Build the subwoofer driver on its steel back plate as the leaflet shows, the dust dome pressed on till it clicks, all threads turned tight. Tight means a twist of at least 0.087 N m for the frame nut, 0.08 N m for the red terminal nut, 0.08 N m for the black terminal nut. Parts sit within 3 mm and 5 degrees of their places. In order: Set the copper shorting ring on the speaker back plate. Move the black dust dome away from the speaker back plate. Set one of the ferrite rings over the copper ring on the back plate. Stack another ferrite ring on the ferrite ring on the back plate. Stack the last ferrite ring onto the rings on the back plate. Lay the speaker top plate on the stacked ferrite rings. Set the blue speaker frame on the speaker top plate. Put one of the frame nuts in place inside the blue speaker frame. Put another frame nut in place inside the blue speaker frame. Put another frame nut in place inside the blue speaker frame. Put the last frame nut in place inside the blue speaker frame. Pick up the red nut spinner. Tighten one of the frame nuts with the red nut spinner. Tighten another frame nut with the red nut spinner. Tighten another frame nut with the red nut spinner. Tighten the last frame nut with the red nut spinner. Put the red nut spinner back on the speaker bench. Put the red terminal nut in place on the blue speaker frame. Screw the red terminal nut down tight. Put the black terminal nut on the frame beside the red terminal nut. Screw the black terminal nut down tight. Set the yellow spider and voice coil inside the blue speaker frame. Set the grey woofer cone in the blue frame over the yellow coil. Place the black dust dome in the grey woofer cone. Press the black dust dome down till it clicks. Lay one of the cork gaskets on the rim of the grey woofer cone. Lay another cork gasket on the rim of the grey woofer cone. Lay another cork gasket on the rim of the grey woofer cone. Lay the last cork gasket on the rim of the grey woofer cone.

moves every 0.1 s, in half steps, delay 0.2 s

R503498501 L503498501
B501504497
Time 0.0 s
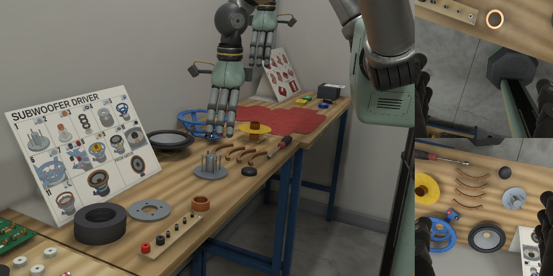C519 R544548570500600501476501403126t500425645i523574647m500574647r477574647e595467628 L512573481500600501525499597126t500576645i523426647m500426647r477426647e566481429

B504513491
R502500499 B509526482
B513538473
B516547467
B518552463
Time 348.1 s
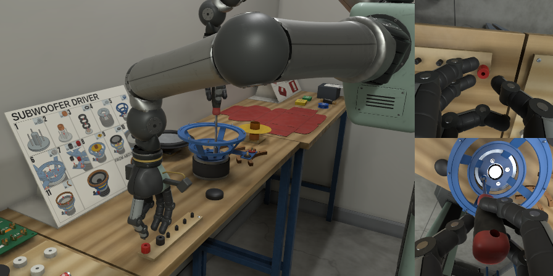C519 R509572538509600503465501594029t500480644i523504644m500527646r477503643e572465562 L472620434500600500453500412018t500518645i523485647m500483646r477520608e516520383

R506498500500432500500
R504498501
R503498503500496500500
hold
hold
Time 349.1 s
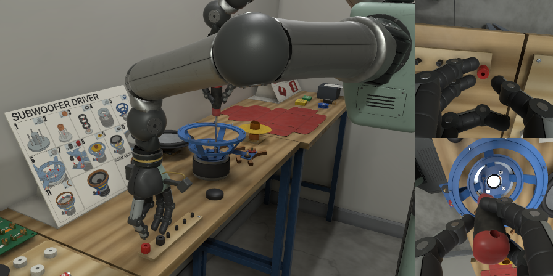C519 R510574538505600508417500555029t500480644i523504644m500527646r477503643e574462555 L472620434500600500453500412018t500518645i523485647m500483646r477520608e516520383

R501506502500590500500e474534541
R501506502499608498500
R501506504499612498500
R501506504500612500500
R503506503500612500500
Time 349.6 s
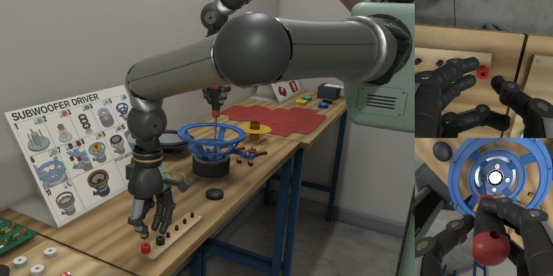C519 R509574538509600504468499595029t500481644i523504643m500527646r477503643e570469565 L472620434500600500453500412018t500518645i523485647m500483646r477520608e516520383

R506506504499612498500
R504506505499612498500
R504506505499612498500
R504506505499612498500
R506506504500608500500
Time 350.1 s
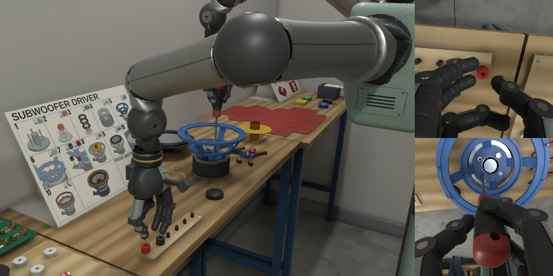C519 R508574539508599494568499574028t500481644i523504643m500527646r477503643e568478580 L472620434500600500453500412018t500518645i523485647m500483646r477520608e516520383

R506506504502608499500e503526535
R508506504501608497500
R507504502500610500500
R507504502500610500500
R507504502500610500500i500496498e496522514
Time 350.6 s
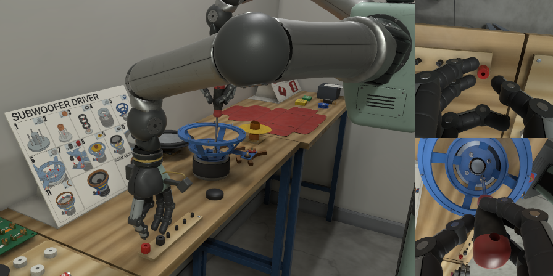C519 R509574539499599490598499479028t500481644i523504643m500527646r477503643e570486591 L472620434500600500453500412018t500518645i523485647m500483646r477520608e516520383

R507504502500610500500i500493496e495512504
R506504500500608500500i500493496e496498493
R506504498500610500500i500493496e494488483
R506504498502612499500i500496498e495478472
R506502498502610499500i500499501e493476467
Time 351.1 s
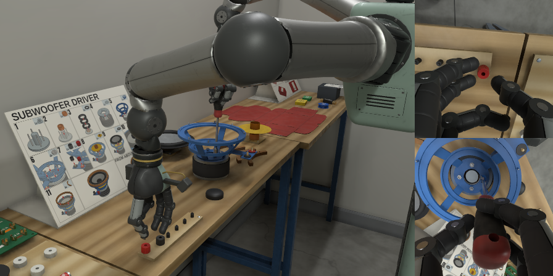C519 R509575540491599495531499405028t500481644i523499640m500526646r477503643e570486592 L472620434500600500453500412018t500518645i523485647m500483646r477520608e516520383

R506502498500612500500e490482465
R506502498500612500500e490482463
R504502499500612500500e490482459
R503502497500610500500e487488460
R503502497500610500500e485492463
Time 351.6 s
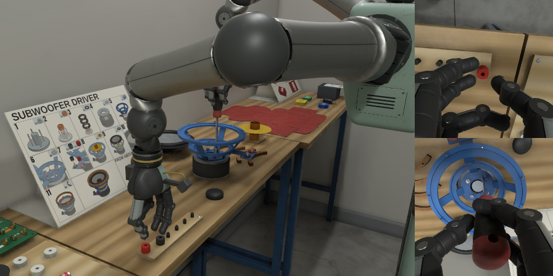C519 R510575539492600506432499426028t500481644i523497641m500526646r477503643e568480583 L472620434500600500453500412018t500518645i523485647m500483646r477520608e516520383

R501502497500612500500
R502502499500608500500
R503496501500574500500
R504488501
R506488500500466500500
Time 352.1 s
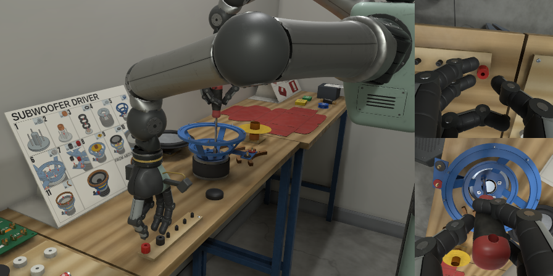C519 R510575539501600509402499518028t500481644i523497641m500526646r477503643e565483579 L472620434500600500453500412018t500518645i523485647m500483646r477520608e516520383

R506492500500416500500
R505494503500394500500e518476502
R504496505501388502500
R502498506501390502500
R502500506500390500500e520480508
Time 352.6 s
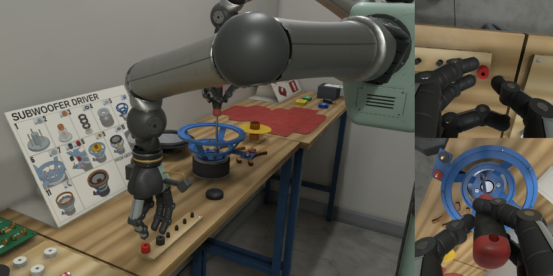C519 R510573539495600509407499462028t500481644i523497641m500527646r477503643e569478580 L472620434500600500453500412018t500518645i523485647m500483646r477520608e516520383

R501498504500390500500
R503496501500390500500
R503498501500390500500e516484503
R501498502498388501500
R501498502498390501500
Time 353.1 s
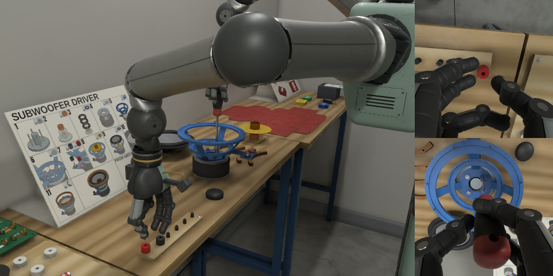C519 R510573539490600500487499401028t500481644i523497641m500527646r477503643e574472583 L472620434500600500453500412018t500518645i523485647m500483646r477520608e516520383

R499498503500390500500e506486485
R499496503501388502500
R500496500501388502500
R502498499501388502500e495484466
R502498499500386500500
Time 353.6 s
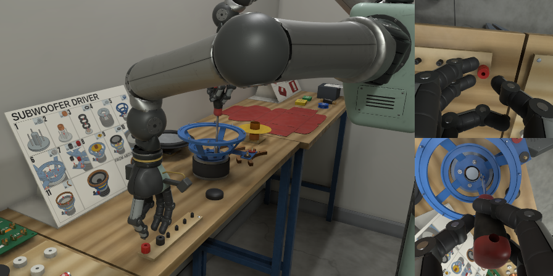C519 R509573540495599491580499440028t500481644i523497641m500527646r477503643e576469580 L472620434500600500453500412018t500518645i523485647m500483646r477520608e516520383

R499496498500386500500
R501498497499388503500
R501498497499388503500e488496460
R504498499501388502500e483506470
R504496499501390502500e482512479
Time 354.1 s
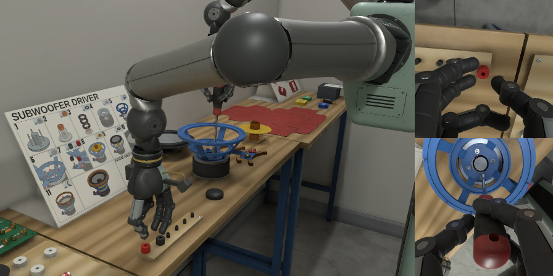C519 R509573539505599491591499541028t500481644i523497641m500527646r477503643e575465568 L472620434500600500453500412018t500518645i523485647m500483646r477520608e516520383

R506498498500388500500e480518486
R506498498500388500500e480518490
R506498498500390500500e486510484
R504498499501388502500e492500477
R506498498501388502500
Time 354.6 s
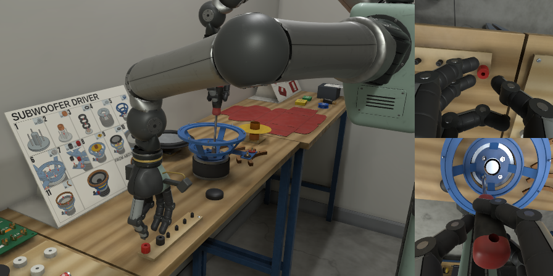C519 R509573538510599499509500600028t500481644i523497641m500527646r477503643e571467565 L472620434500600500453500412018t500518645i523485647m500483646r477520608e516520383

R508496499500388500500
R506496500500392500500
R504498501501426502500
R505498503501472502500
R503498503
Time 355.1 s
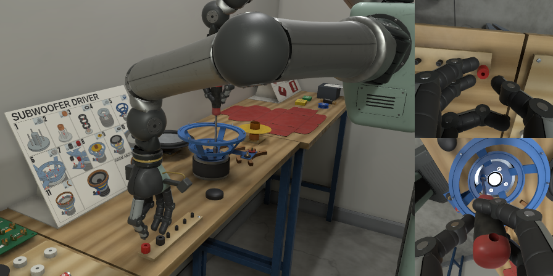C519 R509573538505599508420499561028t500481644i523497641m500527646r477503643e574462555 L472620434500600500453500412018t500518645i523485647m500483646r477520608e516520383

hold
hold
R503500501499500498500
R503504501501500497500
R503504501504500499500
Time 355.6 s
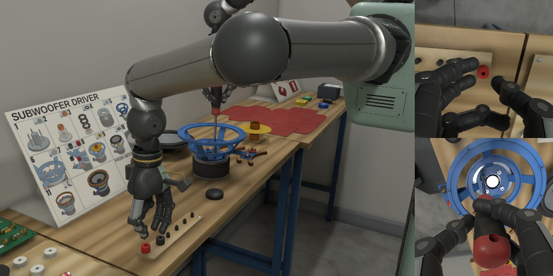C519 R509573538505600509417499556028t500481644i523497641m500527646r477503643e574462555 L472620434500600500453500412018t500518645i523485647m500483646r477520608e516520383

R503504501502502499500
R503506501500538500500
R501508504500584500500e474536541
R501504504500604500500e469546557
R501504504499612498500
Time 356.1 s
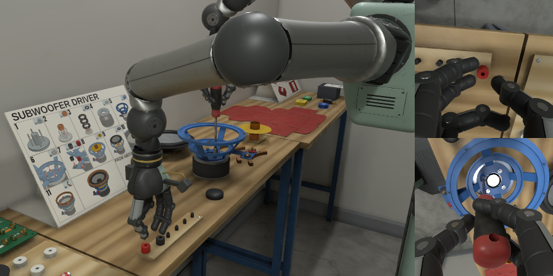C519 R509575538508599509430499571028t500481644i523497641m500527646r477503643e571466558 L472620434500600500453500412018t500518645i523485647m500483646r477520608e516520383

R503504503499612498500
R505504503500610500500
R506504504500612500500
R504504505499612498500
R504504505499612498500
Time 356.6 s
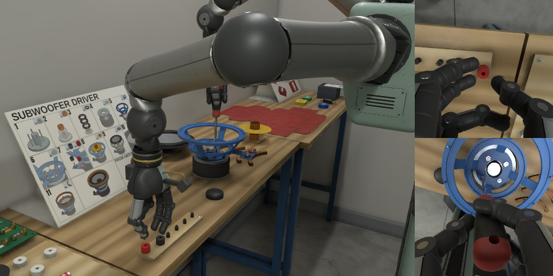C519 R509575539511599497527500596028t500481644i523497641m500526646r477503643e568476575 L472620434500600500453500412018t500518645i523485647m500483646r477520608e516520383

R504504505500612500500
R506504504502608499500e505530545
R507504502501608497500e508522535
R507504502500608500500
R507504502500610500500
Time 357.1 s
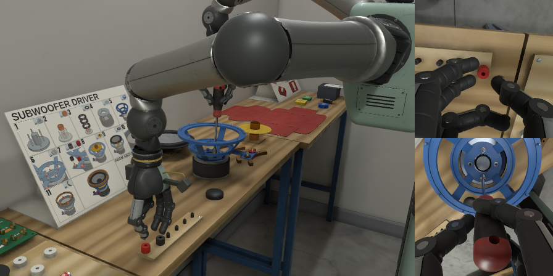C519 R509575539504599489597499525027t500481644i523497641m500526646r477503643e569484588 L472620434500600500453500412018t500518645i523485647m500483646r477520608e516520383

R507504502500612500500e502526525
R507504502500612500500
R506504500500610500500
R506504500500608500500e492506496
R506504498500608500500e495482479
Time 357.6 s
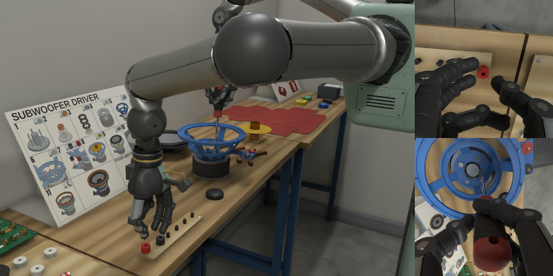C519 R509575540492599491570499428027t500481644i523497641m500526646r477503643e570490595 L472620434500600500453500412018t500518645i523485647m500483646r477520608e516521383

R506502498500610500500e495468466
R506502498500610500500e492472463
R504502499500612500500e487478460
R504502499500612500500e487478454
R504502499500612500500e487476449
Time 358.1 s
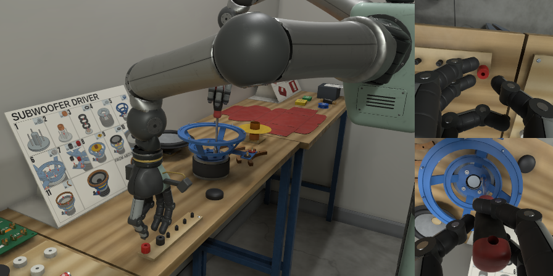C519 R510575539488599502474499403027t500481644i523497641m500526646r477503643e569483588 L472620434500600500453500412018t500518645i523485647m500483646r477520608e516520383

R503502497500610500500e486484452
R501502497500610500500e483492455
R502502499500612500500
R503502501500610500500
R503498501499582498500
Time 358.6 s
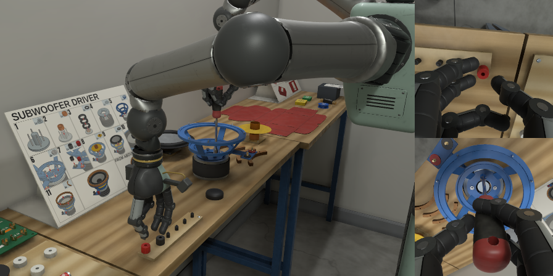C519 R509575539496599511403499475027t500481644i523497641m500526646r477503643e566480578 L472620434500600500453500412018t500518645i523485647m500483646r477520608e516520383

R503490501499536498500
R504488501500480500500
R506490500501426502500
R507494502501396502500e519476506
R505496503501388502500
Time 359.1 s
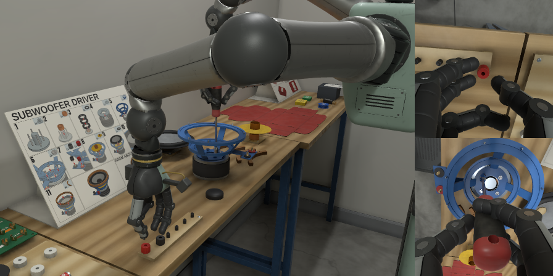C519 R509574539500599511400499507028t500481644i523497641m500526646r477503643e565481578 L472621434500600500453500412018t500518645i523485647m500483646r477520608e516520383

R503498503500388500500e522478514
R504498505500390500500
R503498503498390501500e522482516
R503498503498390501500
R501496504500390500500
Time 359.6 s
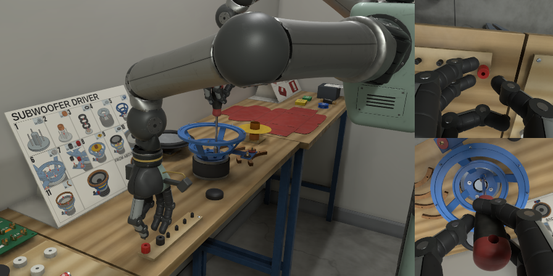C519 R510574539489599506445499416028t500481644i523497641m500526646r477503643e572475582 L472620434500600500453500412018t500518645i523485647m500483646r477520608e516520383

R501498504500390500500e514488504
R501498502500388500500
R501498502499388503500
R501498502499390503500e504486486
R501498502500390500500
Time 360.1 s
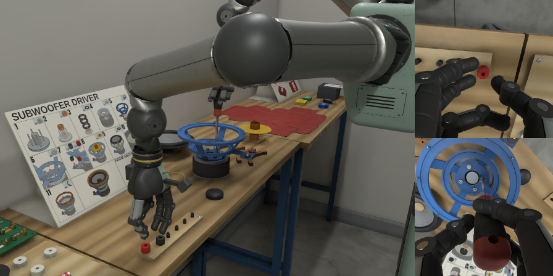C519 R509574539490599494546499411028t500481644i523497641m500526646r477503643e576472584 L472620434500600500453500412018t500518645i523485647m500483646r477520608e516520383

R502496499500390500500
R500496500501388502500
R500498500501388502500e490484451
R501498497499390503500
R501496497499388503500
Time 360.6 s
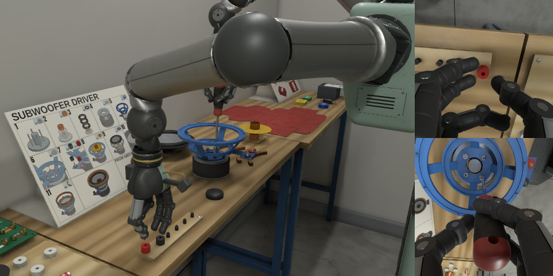C519 R509574539500599488600499495028t500481644i523497641m500526646r477503643e576467575 L472620434500600500453500412018t500518645i523485647m500483646r477520608e516520383

R502496499501388502500e483502455
R502498499500388500500e477512470
R504500499500388500500e477518480
R504500499501388502500e478520486
R506498498501388502500e481518487
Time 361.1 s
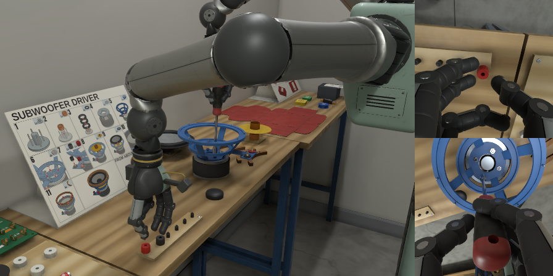C519 R509574539511599494553499585028t500481644i523497641m500526646r477503643e572467566 L472620434500600500453500412018t500518645i523485647m500483646r477520608e516520383

R508496497500388500500e487508479
R506498498500388500500e494500475
R504498499501388502500
R506498500501390502500
R506496500500420500500
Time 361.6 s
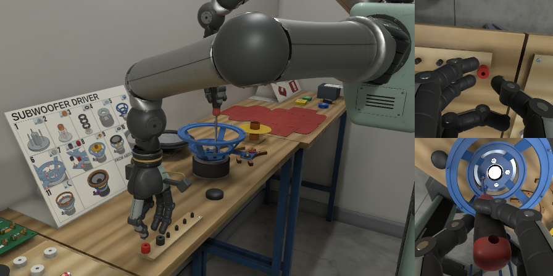C519 R509574539510599506452500588028t500481644i523497641m500526646r477503643e571467560 L472620434500600500453500412018t500518645i523485647m500483646r477520608e516520383

R504496501500462500500
hold
hold
hold
hold
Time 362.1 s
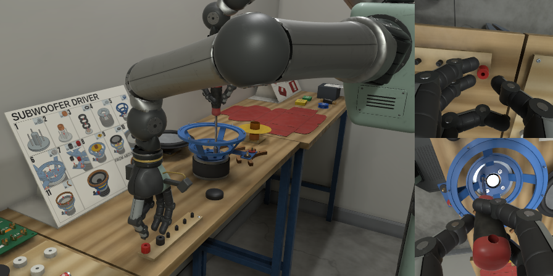C519 R509574539506599510417499555028t500481644i523497641m500526646r477503643e573464556 L472620434500600500453500412018t500518645i523485647m500483646r477520608e516520383

R504498501
R504502501501500502500
R504506501501508502500
R503510501500548500500
R501510502500590500500
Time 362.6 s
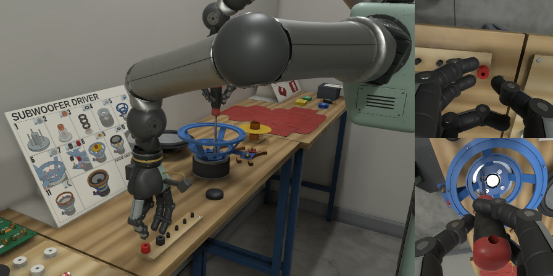C519 R509575539505599510417499556028t500481644i523497641m500526646r477503643e572464557 L472620434500600500453500412018t500518645i523485647m500483646r477520608e516520383

R501506502500608500500
R501504504500612500500
R501504504499612498500
R501502504499612498500
R504504505499612498500
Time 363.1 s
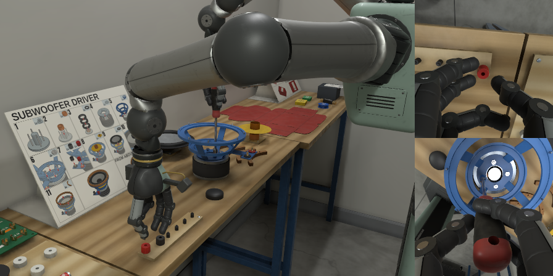C519 R509576539511599502491499600027t500481644i523497641m500526646r477503643e568473568 L472620434500600500453500412018t500518645i523485647m500483646r477520608e516520383

R504504505500614500500
R506504504502614499500
R506504504501614497500
R506504504499612498500
R506504504500612500500
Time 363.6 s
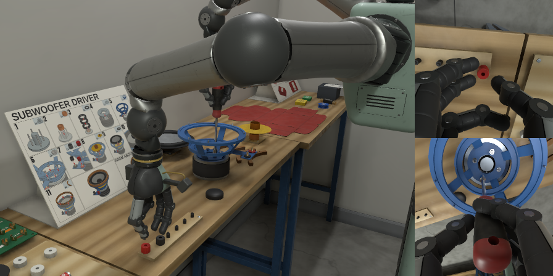C519 R508576539508599491584498555027t500481644i523497641m500526646r477503643e567483584 L472620434500600500453500412018t500518645i523485647m500483646r477520608e516520383

R506504504500614500500
R508504504500616500500
R509504503502616499500e503522522
R509504501502612499500e499516511
R506504498500610500500e498504501
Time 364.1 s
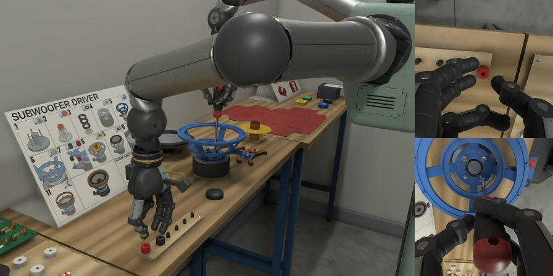C519 R509576540496599488588498453027t500481644i523497641m500526646r477503643e570491595 L472620434500600500453500412018t500518645i523485647m500483646r477520608e516520383

R506504498500602500500e497494492
R506502500500568500500
R504502501500526500500e499492492
hold
hold
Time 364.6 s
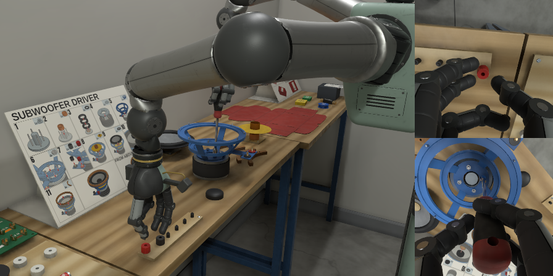C519 R509576540489599494524497403027t500481644i523497641m500526646r477503643e570490595 L472620434500600500453500412018t500518645i523485647m500483646r477520608e516520383

hold
R506502498500538500500e497484484
R508500497502576499500e497470472
R507500496502588499500e491478467
R505500496500590500500e489484468
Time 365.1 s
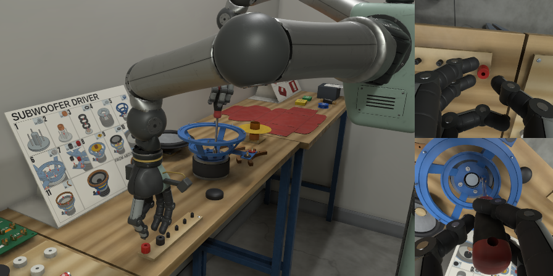C519 R510576540488599497503497400027t500481644i523497641m500526646r477503643e570486592 L472620434500600500453500412018t500518645i523485647m500483646r477520608e516520383

R504500499500592500500e488484466
R504500499501586502500e491478461
R504500499501552502500
R504500499500518500500
hold
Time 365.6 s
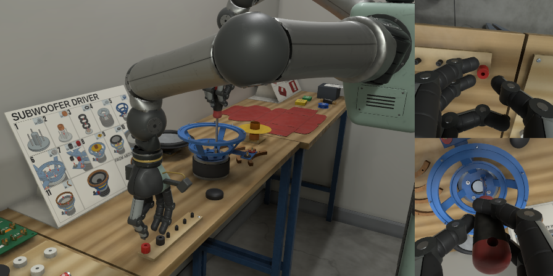C519 R510576539490599507431498428027t500481644i523497641m500526646r477503643e569481584 L472620434500600500453500412018t500518645i523485647m500483646r477520608e516520383

R503500503500500500500
hold
R504500501
R504500499500506500500
R504500499500536500500e491496480
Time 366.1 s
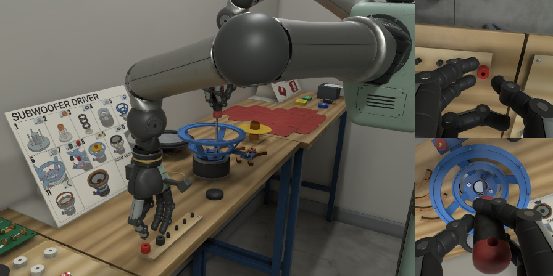C519 R510576539490599507428498431027t500481644i523497641m500526646r477503643e569481584 L472620434500600500453500412018t500518645i523485647m500483646r477520608e516520383

R503502497500568500500e489490468
R501500497500584500500
R501500497500588500500e487498467
R502500499500586500500
R503500501500578500500e485510480
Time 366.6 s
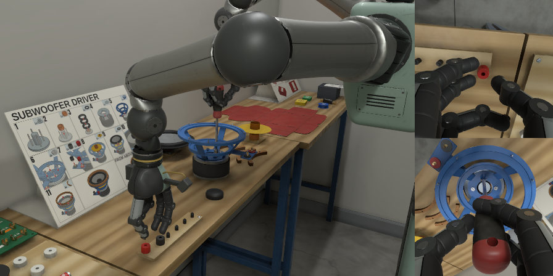C519 R510576539495599510403498476027t500481644i523497641m500526646r477503643e566480578 L472620434500600500453500412018t500518645i523485647m500483646r477520608e516520383

R502500499500550500500
R503500501500518500500
hold
R505500503500500500500
hold
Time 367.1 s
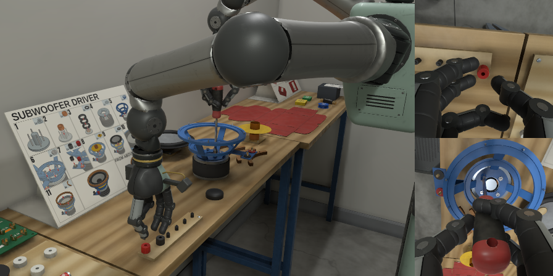C519 R510576538501599511402498522027t500481644i523497641m500526646r477503643e565481576 L472620434500600500453500412018t500518645i523485647m500483646r477520608e516520383

R503500501
R503498501500496500500
R503490501500488500500
R504482501500472500500
R505484503500438500500
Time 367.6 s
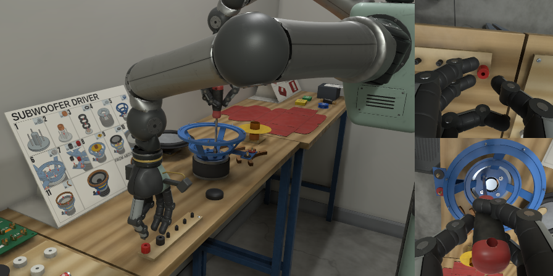C519 R510576538501599512402498518027t500481644i523497641m500526646r477503643e565480576 L472620434500600500453500412018t500518645i523485647m500483646r477520608e516520383

R506492504500406500500
R503496503498392501500e523476511
R501496504499392503500
R499498504501392502500
R499498504500388500500e520482510
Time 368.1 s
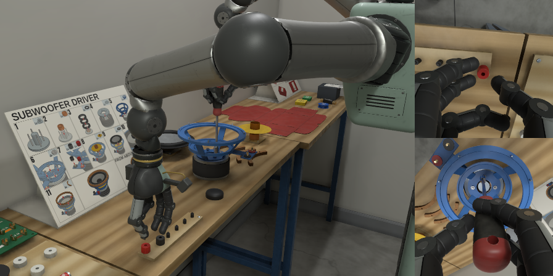C519 R510574539491599508420498440027t500481644i523497641m500526646r477503643e571474579 L472620434500600500453500412018t500518645i523485647m500483646r477520608e516520383

R499498503500388500500
R499498503500390500500
R499498503498392501500e511488502
R497496503498390501500
R499496503501388502500
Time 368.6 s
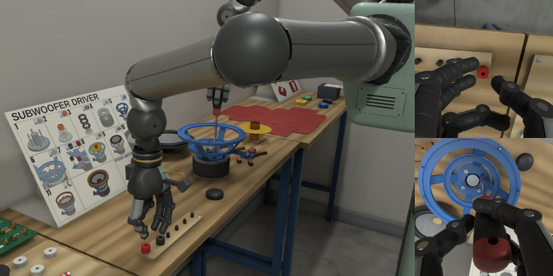C519 R509574539489599496513498401027t500481644i523497641m500526646r477503643e576470582 L472620434500600500453500412018t500518645i523485647m500483646r477520608e516520383

R498498501501388502500e499490479
R497498499500392500500
R497496499500388500500
R499498498499390503500e490490459
R502498499499390503500
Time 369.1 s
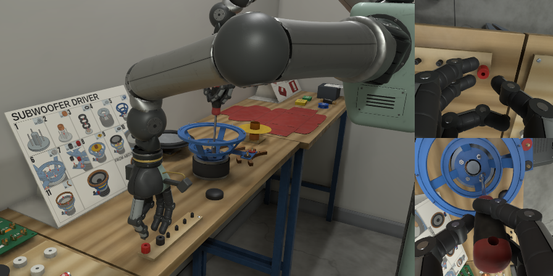C519 R508574539498599488593498462027t500481644i523497641m500526646r477503643e576467576 L472620434500600500453500412018t500518645i523485647m500483646r477520608e516520383

R502496499501390502500e483502461
R503498497501390502500e478512472
R501498497500390500500e477514474
R503498497500390500500e476518479
R505498496500388500500e476522485
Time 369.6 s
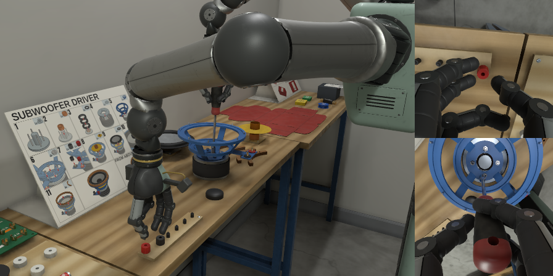C519 R507574538509599491579498561027t500481644i523497641m500526646r477503643e573466567 L472620434500600500453500412018t500518645i523485647m500483646r477520608e516520383

R506498498501390502500e480518484
R506498498501388502500e484510478
R508498497500388500500e490506476
R508498497500388500500e497496473
R506496500501388502500e509482463
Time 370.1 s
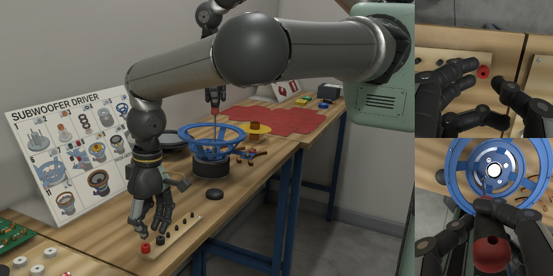C519 R508574538512599503486499599027t500481644i523497641m500526646r477503643e569469563 L472620434500600500453500412018t500518645i523485647m500483646r477520608e516520383

R506496500501390502500
R507496502500400500500
R505498503500436500500
R503498501500476500500
hold
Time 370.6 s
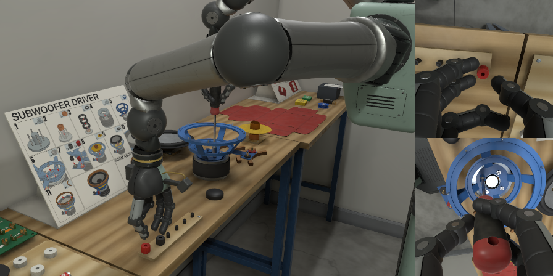C519 R509574538504599511414498550027t500481644i523497641m500526646r477503643e573463555 L472620434500600500453500412018t500518645i523485647m500483646r477520608e516520383

R503498501
hold
hold
R508500504
R510504505499500503500
